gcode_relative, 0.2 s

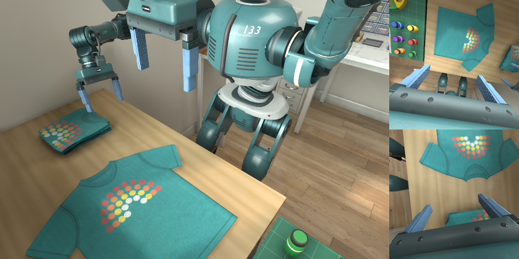R 425 -280 947, 11 38 -92, 98 11 16, 110. L 472 92 1200, 0 0 -100, 0 -100 0, 110. Base. Camera 724 386 1390, -57 -51 -64, -66 75 0

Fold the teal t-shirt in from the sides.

T1 G91 G1 X7.1 Y37.1 Z-11.9 A-0.6 B3.9 C-0.5 S110.0
